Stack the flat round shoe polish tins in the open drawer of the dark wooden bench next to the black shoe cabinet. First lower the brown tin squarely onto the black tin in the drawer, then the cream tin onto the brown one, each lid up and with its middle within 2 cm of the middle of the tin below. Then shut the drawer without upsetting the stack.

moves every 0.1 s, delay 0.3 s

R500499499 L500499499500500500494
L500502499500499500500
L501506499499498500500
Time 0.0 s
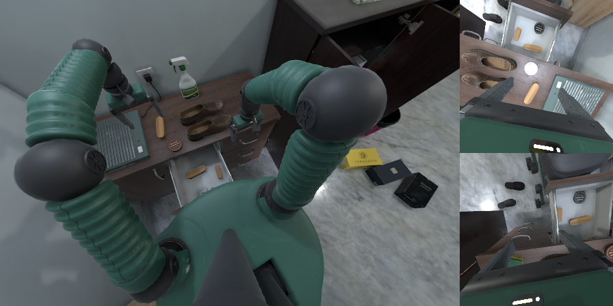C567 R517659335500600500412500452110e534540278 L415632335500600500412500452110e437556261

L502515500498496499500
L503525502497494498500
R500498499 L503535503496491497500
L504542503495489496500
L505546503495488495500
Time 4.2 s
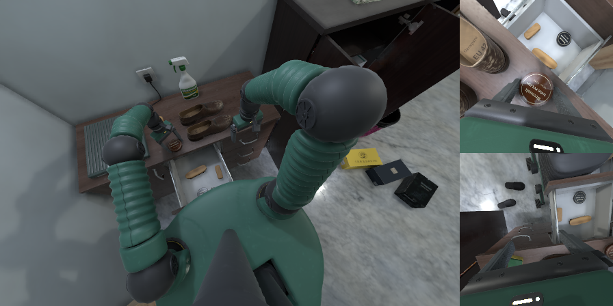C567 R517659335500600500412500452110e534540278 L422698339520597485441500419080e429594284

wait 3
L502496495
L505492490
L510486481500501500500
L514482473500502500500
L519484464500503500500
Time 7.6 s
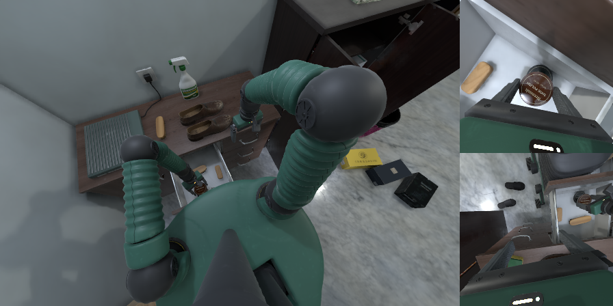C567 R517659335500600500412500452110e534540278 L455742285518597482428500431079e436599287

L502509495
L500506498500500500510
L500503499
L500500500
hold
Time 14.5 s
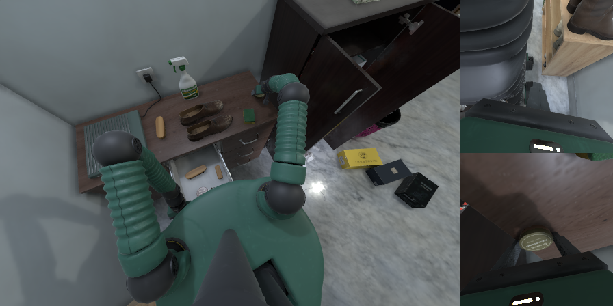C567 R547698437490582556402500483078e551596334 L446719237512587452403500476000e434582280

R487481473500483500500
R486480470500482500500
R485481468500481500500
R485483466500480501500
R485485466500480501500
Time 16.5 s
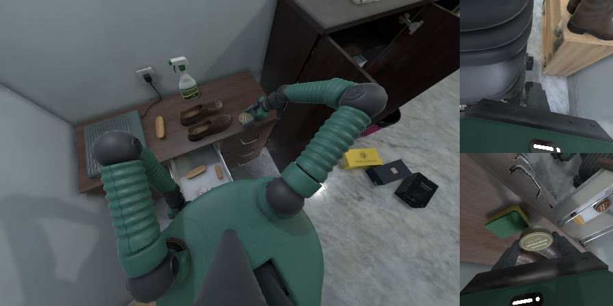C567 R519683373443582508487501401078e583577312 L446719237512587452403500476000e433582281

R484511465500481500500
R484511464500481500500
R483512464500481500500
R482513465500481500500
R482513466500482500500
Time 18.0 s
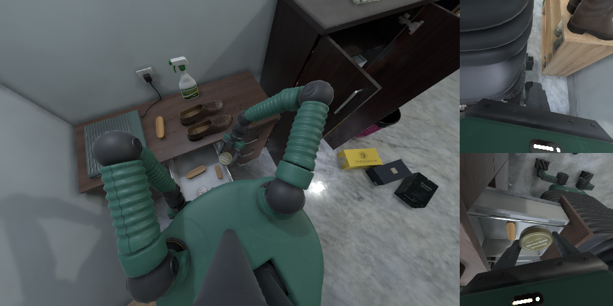C567 R491706319466582454580500441078e563592330 L446719237512587452403500476000e434582281

R479515470500482500500
R479515472501482500500
R479515472501481500500
R478514473501482500500
R479514477500484500500
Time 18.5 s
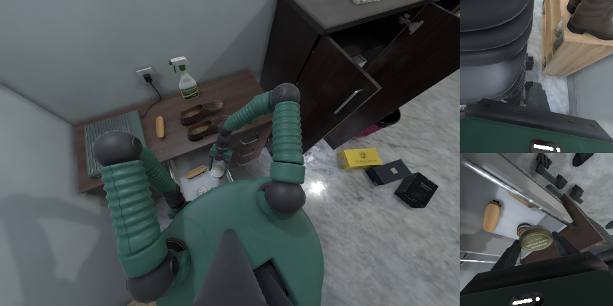C567 R480715304484582445596500472078e543600336 L447719237512587452403500476000e434582281

R480513480500486500500
R476516481501489501500
R470520480501493501500
R467522481500496500500
R469520485
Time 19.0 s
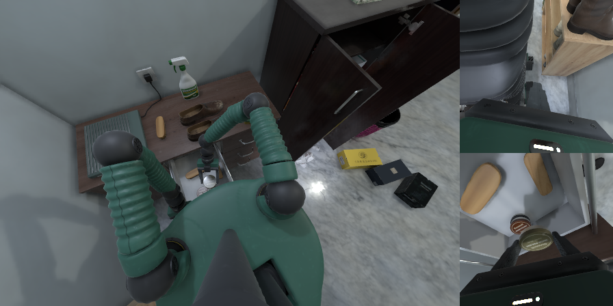C567 R468724290504582442600499505078e517612334 L447719237512587452403500476000e434582281

R476514490
R485508494
R493503497
hold
hold
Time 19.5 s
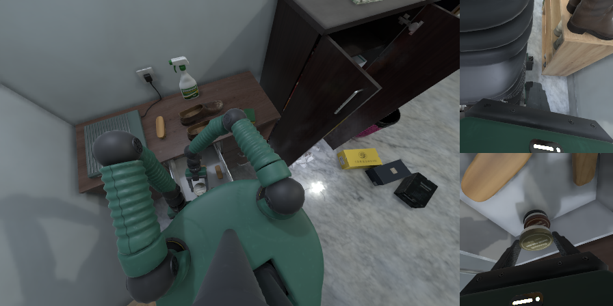C567 R454734282507582443599499511078e504622329 L447719237512587452403500476000e435582281

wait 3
R501499500
hold
hold
R501498500
hold
hold
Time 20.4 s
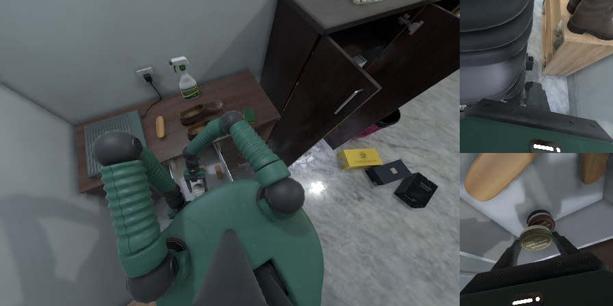C567 R453736282506582443599500511078e503624328 L447719237512587452403500476000e434582281

hold
R503501498
R507504496
R511508494
R512511494
R510511495
R506509497
R503507498
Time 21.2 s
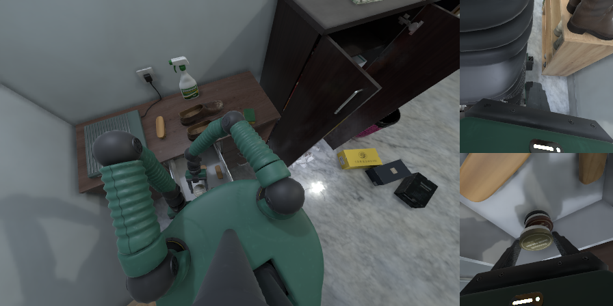C567 R455738281506582443599500511078e504625328 L447719237512587452403500476000e434582281

R501505499501500500512
R500502500
hold
hold
hold
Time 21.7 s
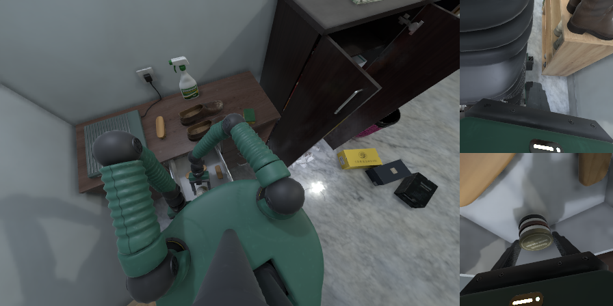C567 R458743279506582443599500511082e504628328 L447719237512587452403500476000e434582281

hold
R500494503
R500488506
R499481510
R500474512
R502463511503500501500
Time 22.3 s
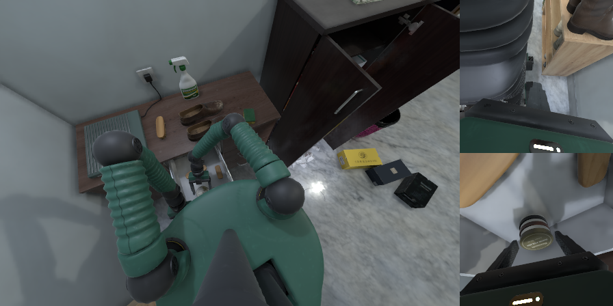C567 R458742280506582443599500510090e504627328 L447719237512587452403500476000e434582281

R504455510506500501500
R505451514508500500500
R505450521509500500500
R506452528510499501500
R507455531510499501500
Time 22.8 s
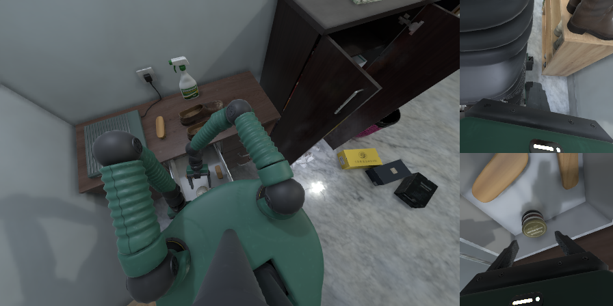C567 R458724287505586449599500510090e508612331 L447719237512587452403500476000e434582281

R508461531510500500500
R508467529509500500500
R506477521506500500500
R503485513503500500500
R501493506
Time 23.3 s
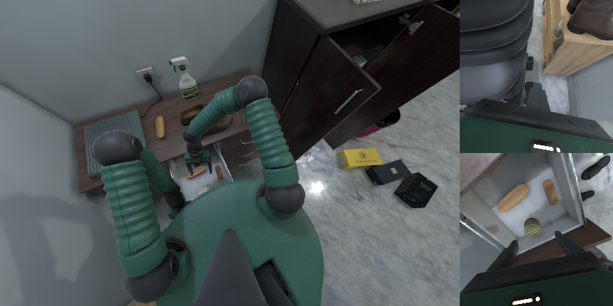C567 R462701302504594466599500510090e515585327 L447719237512587452403500476000e434582281

R500497502501500500500
hold
hold
hold
hold
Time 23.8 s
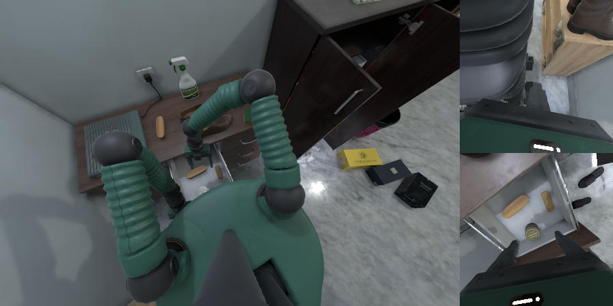C567 R463696307503595470599500510090e518578325 L447719237512587452403500476000e434582281

L499499504
L497499508
L495500512501499500500
L494500515502499500500
L491500522505499501500
L488500529507498502500
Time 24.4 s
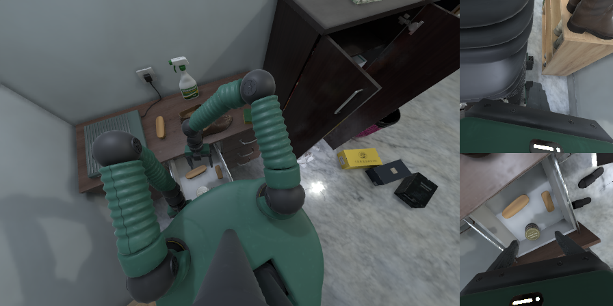C567 R463696307503595470599500510090e518578325 L446719239512587452403500476000e434582281

L485501537510497503500
L485501539511497503500
L484500540512497503500
L485499539512498504500
L485499538513498504500
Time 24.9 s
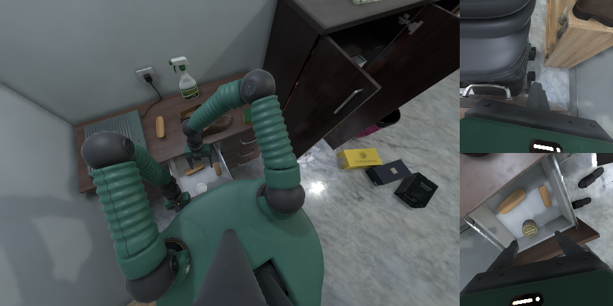C567 R462696308503596471599500510090e518578325 L441719252511591461404500473000e431579279

L486499536513498504500
L485499536513498504500
L486499535513499504500
L487498533513499504500
L488498529512499504500
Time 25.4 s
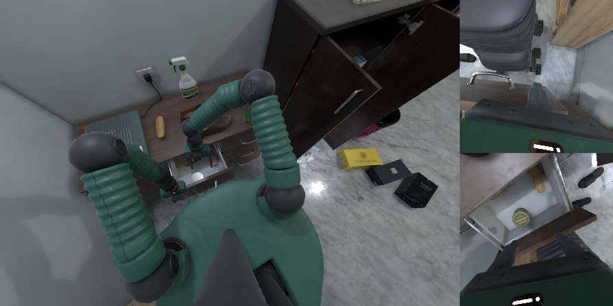C567 R462696308503595470599500510090e518578325 L433720272506598483405500469000e430575276

L488499528513499505500
L489499527513499505500
L490498526513499505500
L490498524512499504500
L490498523512500504500
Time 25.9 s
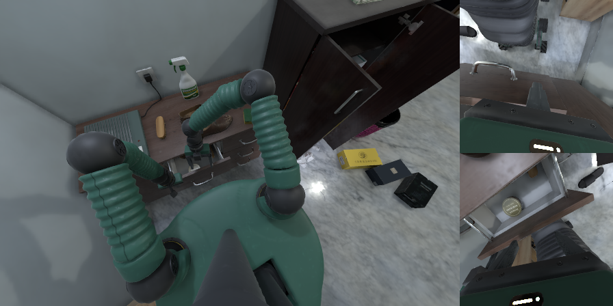C567 R463696307503595470599500510090e518578325 L426720289498600506406500467000e431574275

L490498522513500505500
L491498521513499505500
L492498520512499504500
L492498521512500504500
L491497521512500504500
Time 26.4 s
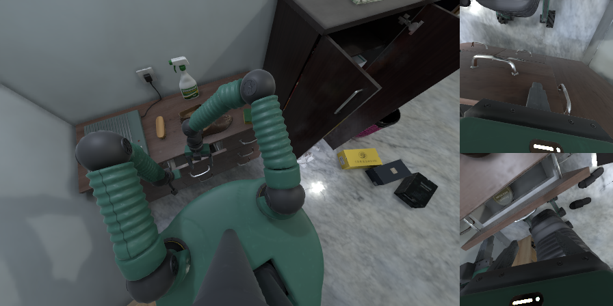C567 R463696307503595470599500510090e518578325 L420720303488594532406500466000e433578278

L492498520509500504500
L492498518505499502500
L494498514
L495498512
L496498510
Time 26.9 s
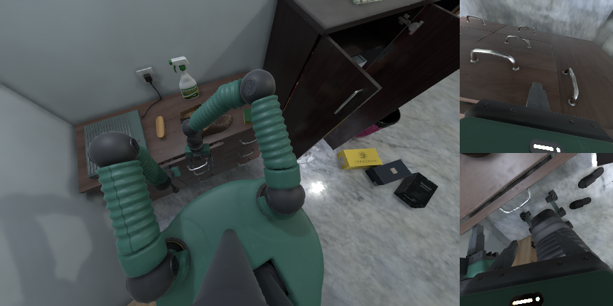C567 R463696307503595470599500510090e518578325 L415720313482586549406500465000e432583281

L496499508
L498499504
L500499500
hold
hold
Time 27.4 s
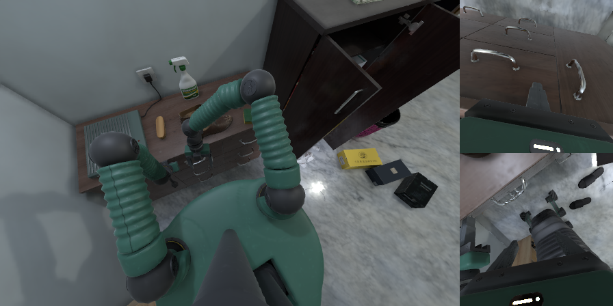C567 R463696307503595470599500510090e518578325 L412719319481585550407500464000e431584280

hold
hold
L501499500
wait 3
L502498495499500500500
L505497489498500500540
L509495480496500499540
L512493473495500498540
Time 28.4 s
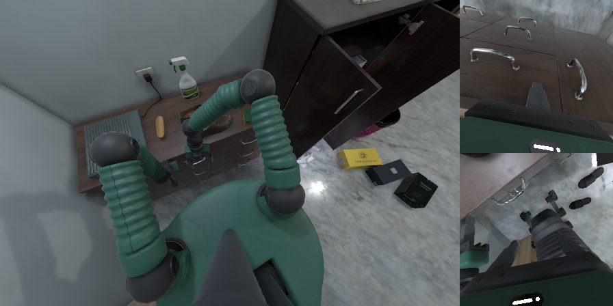C567 R463696307503595470599500510090e518578325 L413719320481585549407500464000e432584281

L513492469494500497540
L513493470493500497540
L510495478495500498532
L506496486497500499500
L503498493
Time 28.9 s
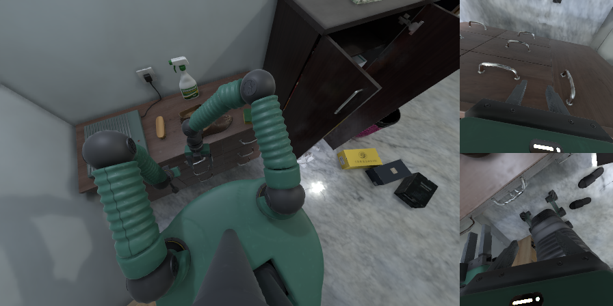C567 R463696307503595470599500510090e518578325 L418717307484589542407500464055e433579278

hold
hold
hold
hold
hold
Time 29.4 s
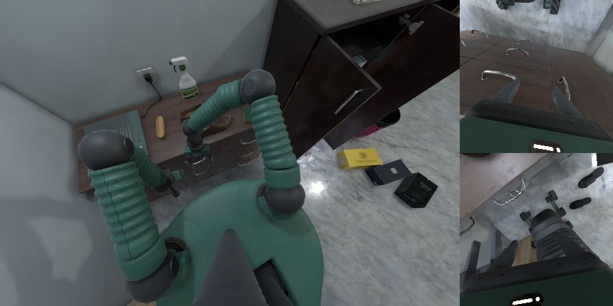C567 R463696307503595470599500510090e518578325 L420716302485591538407500464080e434576277

hold
hold
hold
hold
hold
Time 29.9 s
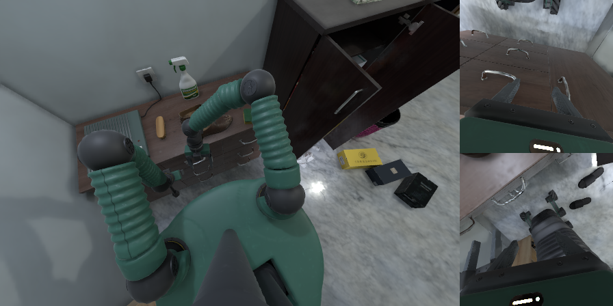C567 R463696307503595470599500510090e518578325 L420716302485591538407500464080e434576277

done
